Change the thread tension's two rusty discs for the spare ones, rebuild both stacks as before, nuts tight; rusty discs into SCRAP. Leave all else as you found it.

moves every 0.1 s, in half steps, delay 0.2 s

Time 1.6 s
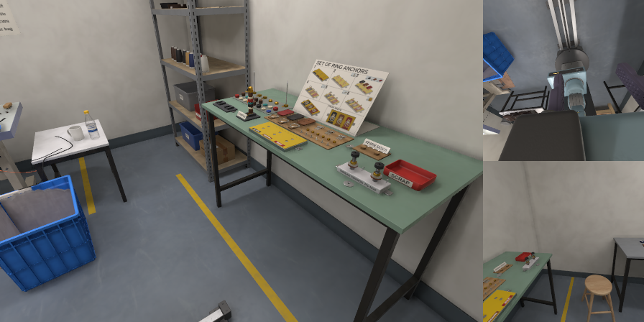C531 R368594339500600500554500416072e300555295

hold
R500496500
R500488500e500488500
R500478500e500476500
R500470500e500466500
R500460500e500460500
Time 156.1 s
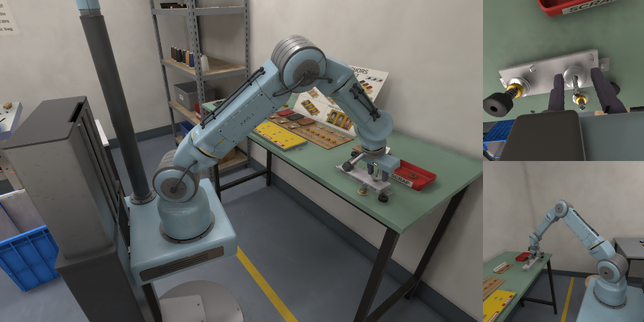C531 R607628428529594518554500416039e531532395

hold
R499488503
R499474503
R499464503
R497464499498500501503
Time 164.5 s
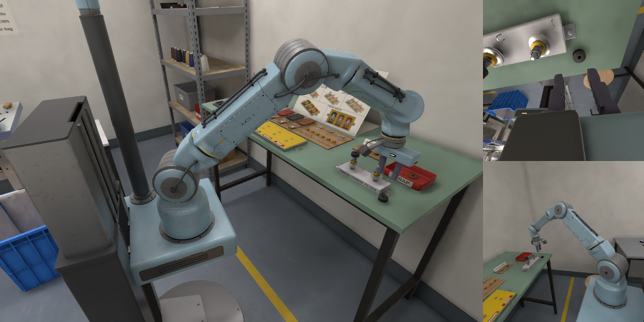C531 R605618412500600500554500416034e533534394

R501534496
R500518500
R500506500
hold
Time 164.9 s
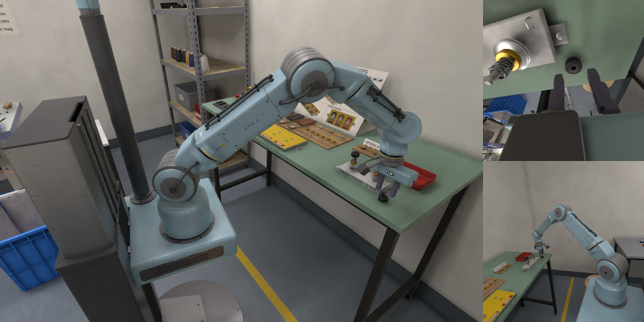C531 R605630408500600500554500416034e536538392

hold
R502512499
R504526499
R502530499
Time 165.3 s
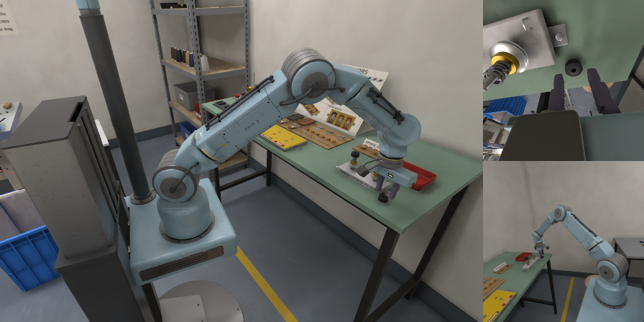C531 R605630408500600500554500416034e536538392

R500526500500500500495
R502514499
R505504496
hold
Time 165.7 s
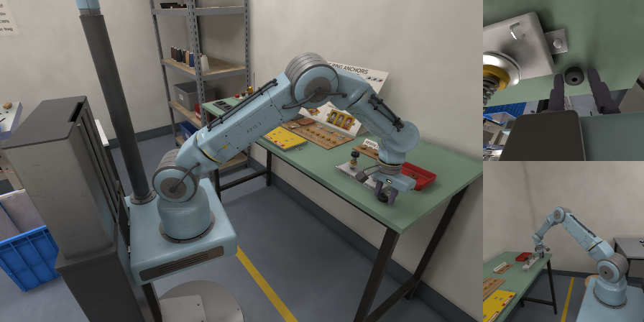C531 R605636408500600500554500416034e538541392

hold
R500500500500500500491
hold
hold
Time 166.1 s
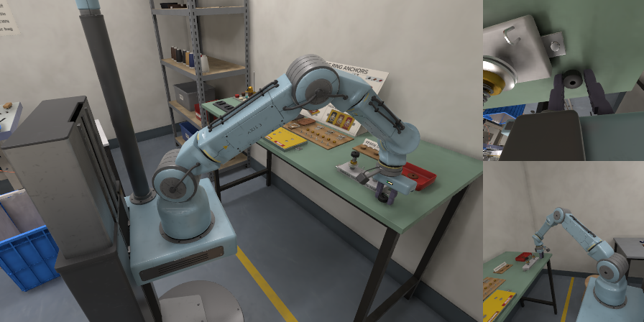C531 R606636408500600500554500416029e539542392

hold
R500500500500500500492
hold
hold
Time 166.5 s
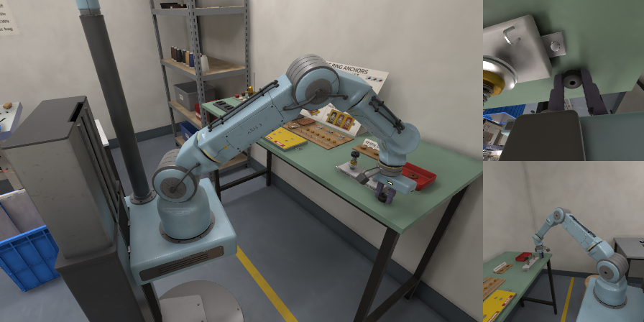C531 R606636408500600500554500416024e539542392

R500484500500500500504
R500462500
R499436504
R501422515
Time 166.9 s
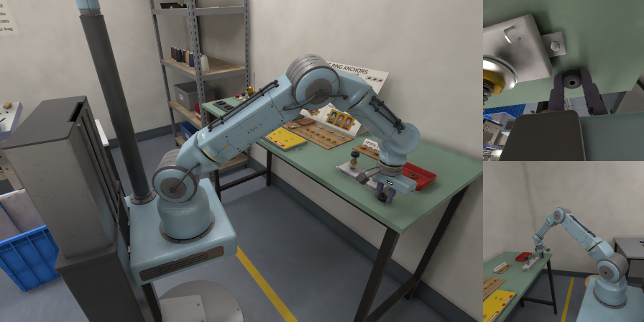C531 R606635408500600500554500416024e538541392

R502420537
R505430558500500500500
R508452571
R506476572
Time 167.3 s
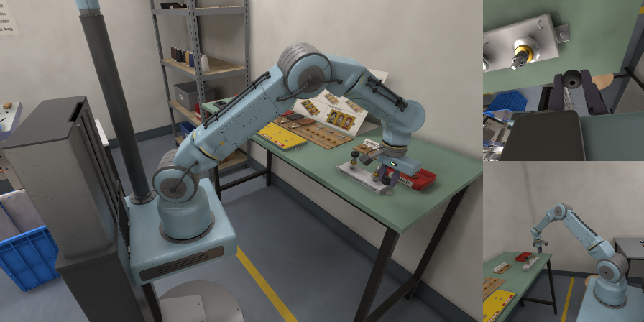C531 R606622410500600500554500416024e533535394

R504498556
R503508533
R501508515
hold
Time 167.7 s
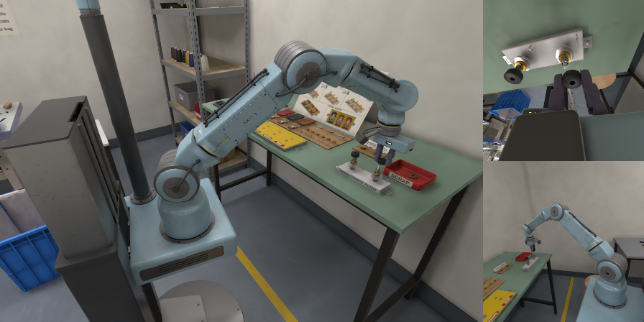C531 R607613425500600500554500416024e533536402

hold
hold
R502504499
R503508501
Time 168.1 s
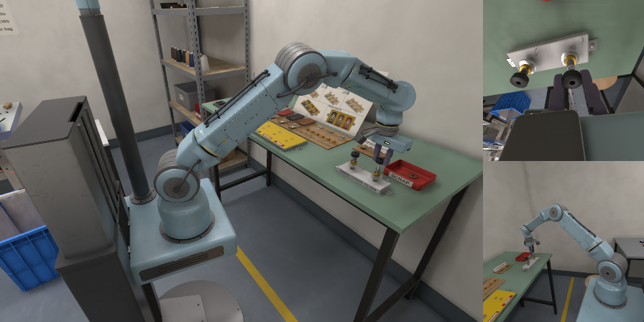C531 R607614427500600500554500416024e534536403

R503510501
R500508500
R499508498
R500508500
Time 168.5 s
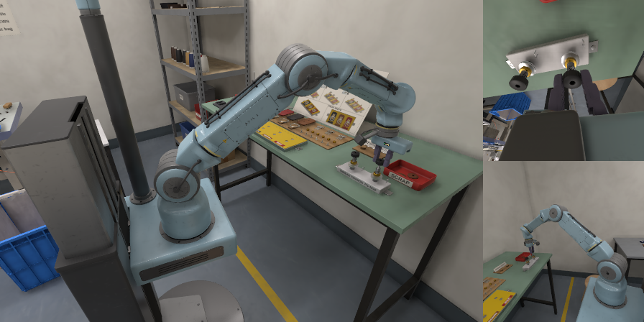C531 R607616427500600500554500416024e534537403

R500506500
hold
hold
hold
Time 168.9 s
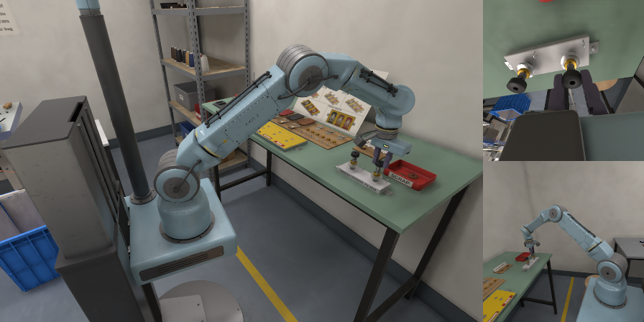C531 R607617427500600500554500416024e535538403

R500504500
R501508502500508500500
R503506503500546500500
R508502504500588500500
R510502503499608498500
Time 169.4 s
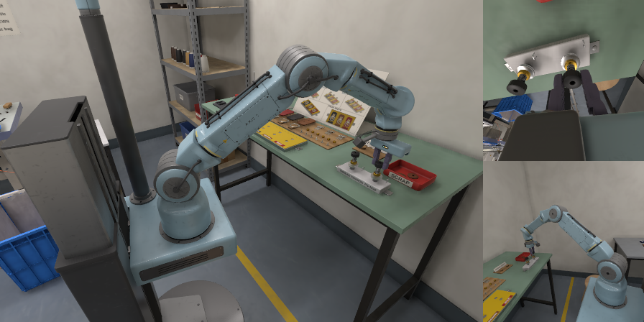C531 R607618427500600500548500412024e535538403

R511502501499614498500e502508525
R510502499500618500500
R511502496500620500500
R509502495500618500500
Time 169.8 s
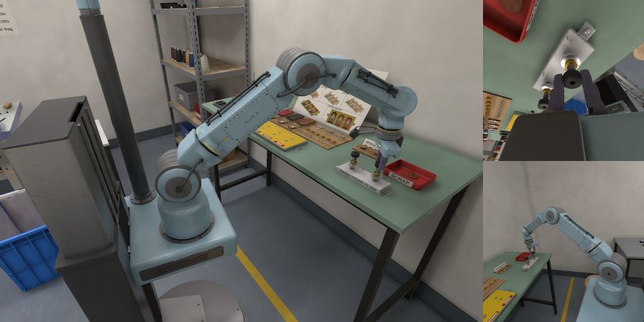C531 R610618427500600500471500404024e535539408

R509502495499616498500
R506502494499616498500
R504502492499620498500
R501502491499620498500
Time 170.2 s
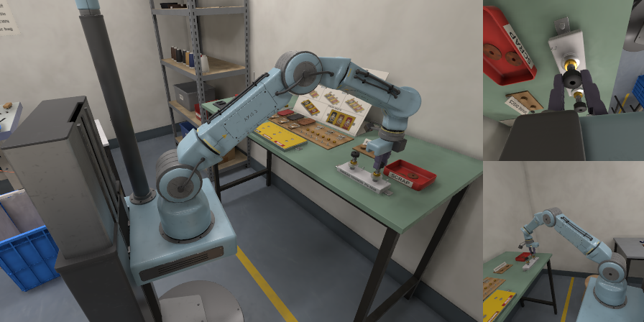C531 R611618425500600500408500460024e535541414

R499502492499618498500
R497502492499618498500
R496500495499616498500
R494500496499620498500
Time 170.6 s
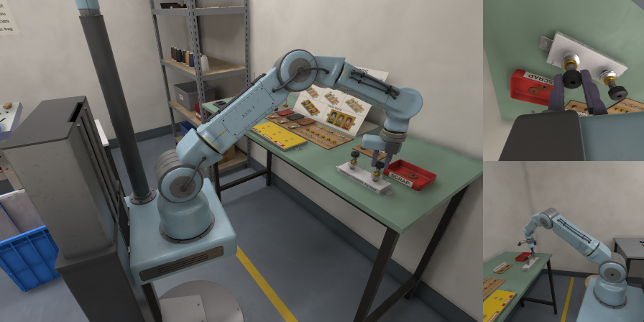C531 R611618423499600500411500545024e534542420

R493500498499618498500
R493500498499618498500
R492500501499612496500
R496500501499574496500e491504522
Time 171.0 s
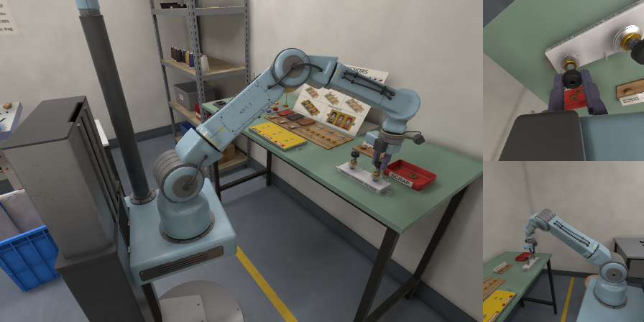C531 R609618421499600500468499595024e532543427

R501500502499528498500
R504500501
hold
R504500501499500498512
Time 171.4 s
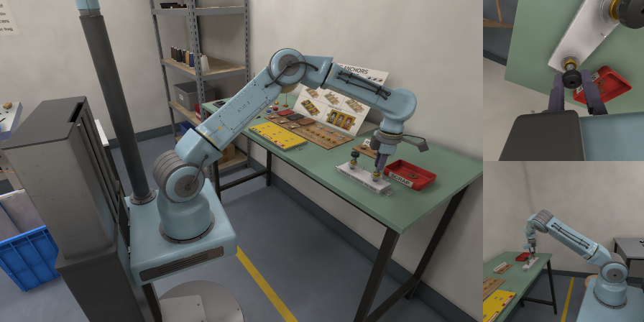C531 R607618422500600500521500598024e530544432

R504500499
R505500496499496498500
R508500493500456500500
R513500494500408500500
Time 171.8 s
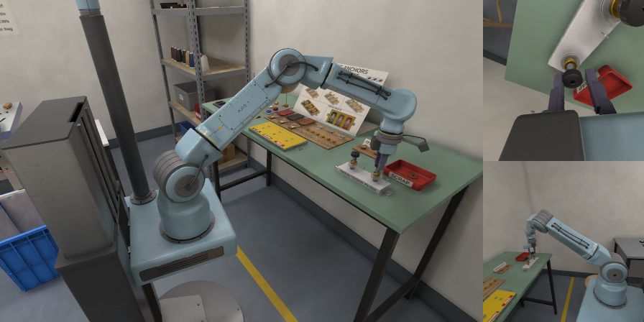C531 R608619421500600500521500598036e530544432

R516498497500386500500
R516500505498380501500
R516500509498378501500
R513500514501378502500
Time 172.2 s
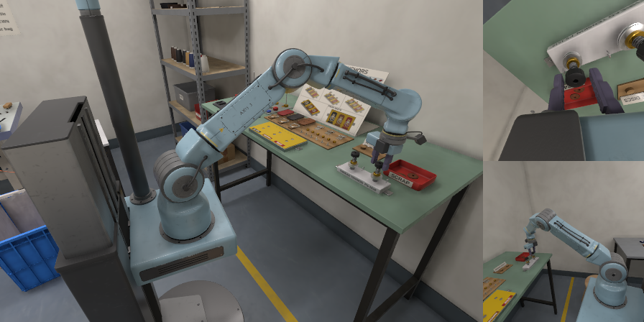C531 R610618421500600500467500594036e532543426

R510500516501380502500
R506500517500380500500
R500500519500380500500
R496500518501380502500
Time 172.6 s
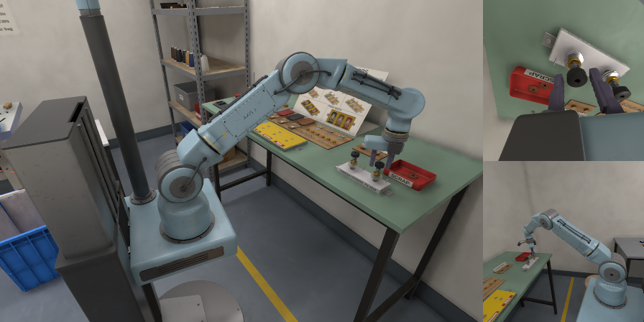C531 R613618423500600500405500532036e535543419

R493502517501382502500
R491500516500378500500
R487500513500380500500
R484500508498382501500
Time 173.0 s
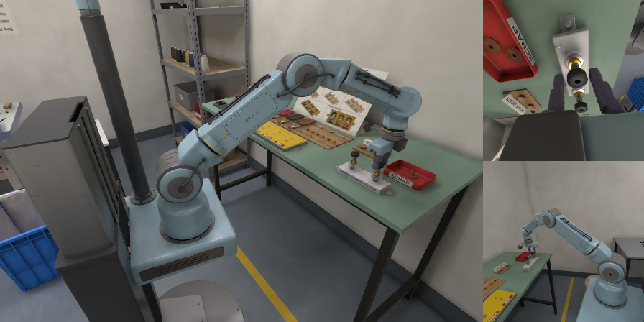C531 R612618427500600500416500446036e536542414

R482500504498382501500
R482500502501386502500
R482502498501384502500
R483500493500388500500
